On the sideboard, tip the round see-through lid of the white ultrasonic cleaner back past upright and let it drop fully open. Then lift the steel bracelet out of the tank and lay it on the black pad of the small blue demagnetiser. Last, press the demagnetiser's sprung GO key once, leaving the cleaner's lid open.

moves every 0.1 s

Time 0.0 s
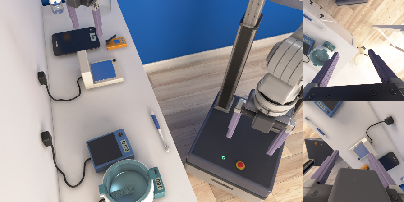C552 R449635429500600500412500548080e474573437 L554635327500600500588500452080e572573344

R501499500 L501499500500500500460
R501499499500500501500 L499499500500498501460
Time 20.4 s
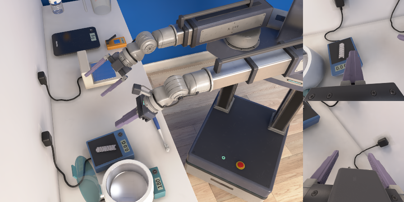C552 R446688418422554470439443555080e519654446 L470693378423563489486500599000e541654393

hold
hold
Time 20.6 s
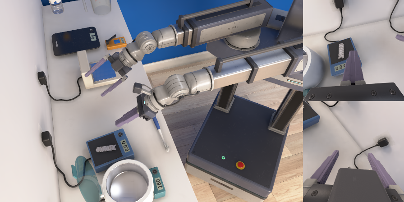C552 R446688418422554470439443555080e519654446 L470693379423562489486501599000e542654393

hold
R501501500 L501501499
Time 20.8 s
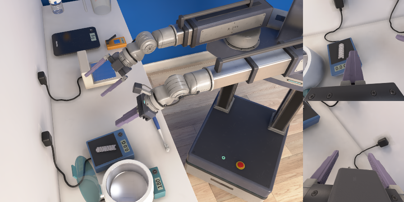C552 R446688418422554470439443555080e519654446 L470693379423562489486501599000e542654393

R501508500e500509500 L501508499e500509499
R501517500e500517500 L501517499e499517499
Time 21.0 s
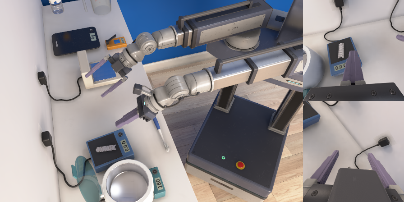C552 R446690418422554470439443555080e519655446 L470695379423562489486500599000e542655393

R501524499e499523499 L500524500e499523500
R500526499e499525499 L500526500e499525500
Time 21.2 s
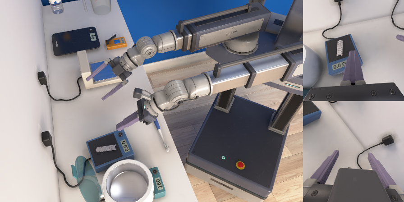C552 R446694418422555470439443555080e519659446 L470699379423562489486500599000e542659393

R501524499e500525500 L501524500e500525500
R501517500e500518500 L501517499e501518500
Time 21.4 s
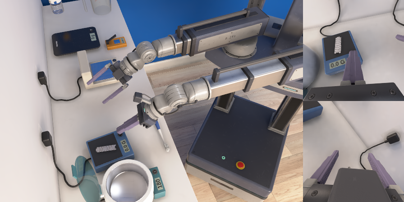C552 R446700418422554470439443555080e519664446 L470705379423562489486500599000e542664393

R501507500
hold
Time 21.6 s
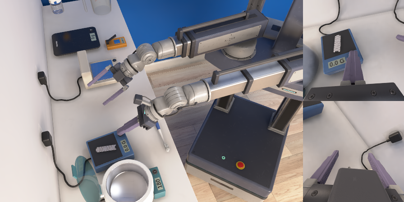C552 R446701418422554470439443555080e519667446 L470706379423562489486501599000e542667393

hold
hold
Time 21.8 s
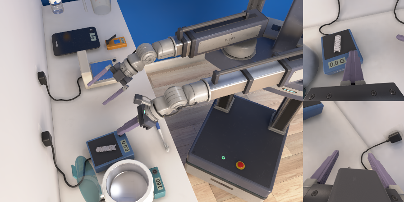C552 R446701418422554470439443555080e519667446 L470706379423562489486500599000e542667393

hold
hold
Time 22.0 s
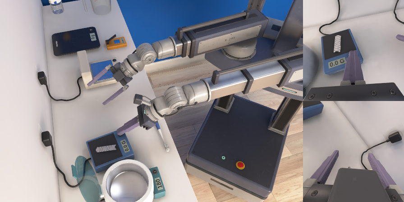C552 R446701418422554470439443555080e519667446 L470706379423562489486500599000e542667393

L501501500501500499500
L501503500501500498500
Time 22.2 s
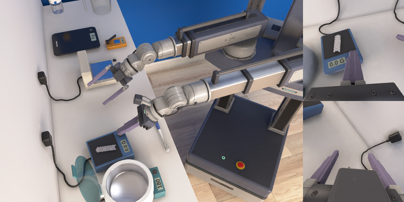C552 R446701418422554470439443555080e519667446 L470706379423563489486500599000e542667393

L501504500501500497500
L501504500501500497500
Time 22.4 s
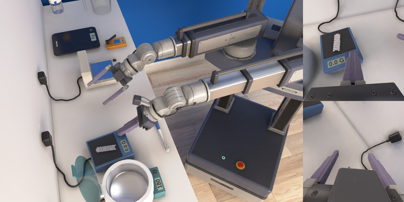C552 R446701418422554470439443555080e519667446 L470707379424565490486500599000e541667393

L500504500501500497500
L500504499500500497500
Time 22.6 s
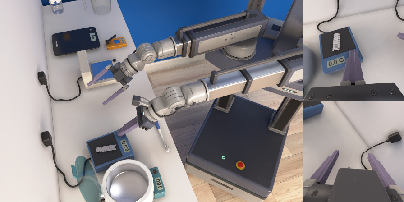C552 R446701418422554470439443555080e519667446 L470708379425565490486499599000e540667393

L501499500500500500500
hold
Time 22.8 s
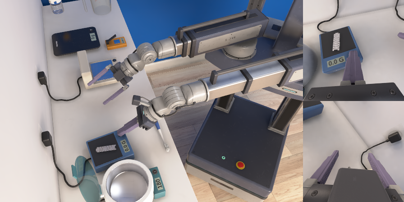C552 R446701418422554470439443555080e519667446 L470708379425565490486500599000e540667393

hold
L500499499500500500500
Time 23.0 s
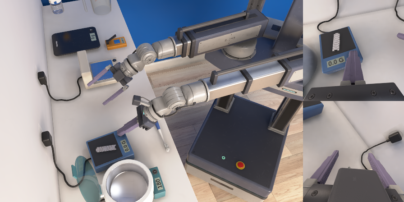C552 R446701418422554470439443555080e519667446 L470708379425565490486499599000e541667393

hold
hold
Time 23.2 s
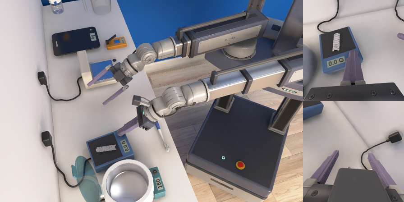C552 R446701418422554470439443555080e519667446 L470708379425565490486499599000e541667393

L500493500500500504500
L502486500499500507540
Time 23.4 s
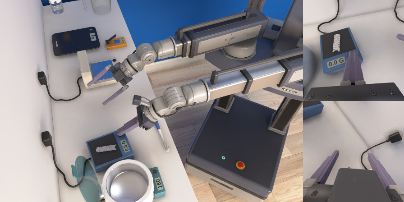C552 R446701418422554470439443555080e519667446 L469707379424564490486499599000e541667393

L508478501498500512540
L516474502498500514540
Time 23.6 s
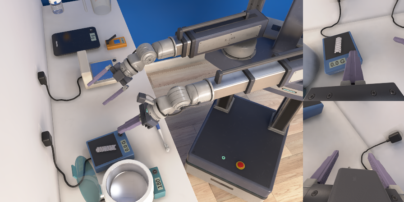C552 R446701418422554470439443555080e519667446 L471702379418557489486500599000e545667394

L528474503498500513540
L536478505498500511540
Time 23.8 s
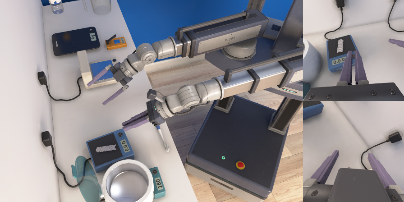C552 R446701418422554470439443555080e519667446 L475699380415551488486499599006e552667395

L538481505499500509540
L534484505499500507540
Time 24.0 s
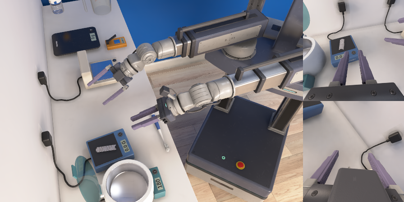C552 R446701418422554470439443555080e519667446 L484695381411544488486499599028e561667397

L525489503499500505540
L516493502500500503540
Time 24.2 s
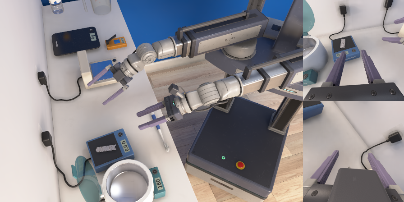C552 R446701418422554470439443555080e519667446 L488693381410542488486500599046e568667398

L507496500500500502538
hold
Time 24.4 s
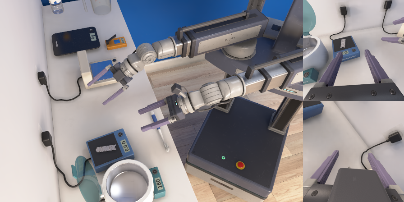C552 R446701418422554470439443555080e519667446 L490692382409541488486499599064e570667398

hold
L501499500
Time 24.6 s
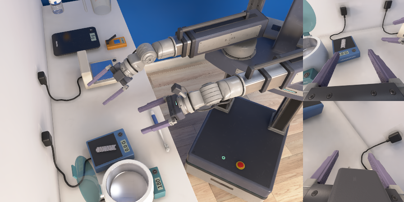C552 R446701418422554470439443555080e519667446 L489692381409541488486500599080e570667398

hold
hold
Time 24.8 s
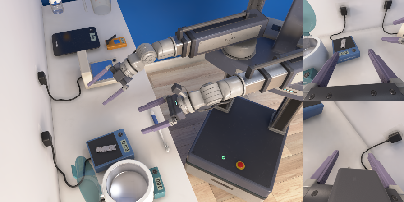C552 R446701418422554470439443555080e519667446 L490692382409540488486500599080e570667398

hold
hold
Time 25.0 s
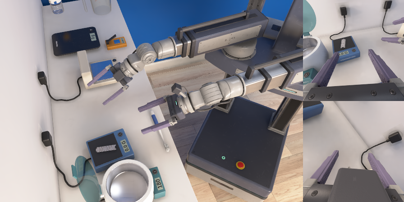C552 R446701418422554470439443555080e519667446 L490692382409540488486500599080e570667398

hold
hold
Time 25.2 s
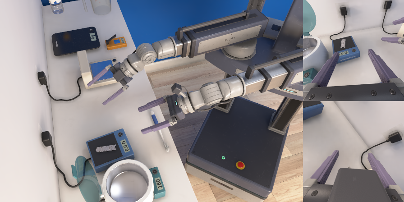C552 R446701418422554470439443555080e519667446 L490692382409540488486500599080e570667398

hold
hold
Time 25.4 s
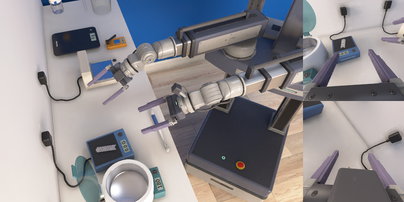C552 R446701418422554470439443555080e519667446 L490692382409541488486500599080e570667398

hold
hold
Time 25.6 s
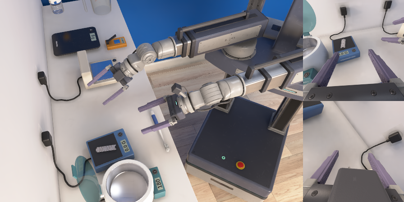C552 R446701418422554470439443555080e519667446 L490692382409541488486500599080e570667398

hold
hold
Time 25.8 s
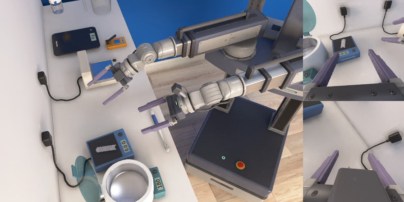C552 R446701418422554470439443555080e519667446 L490692382409541488486500599080e570667398

hold
hold
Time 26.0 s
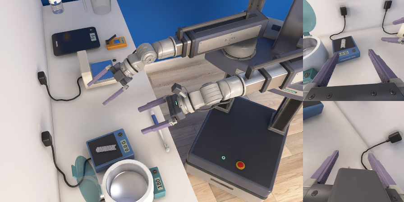C552 R446701418422554470439443555080e519667446 L490692382409541488486500599080e570667398

done
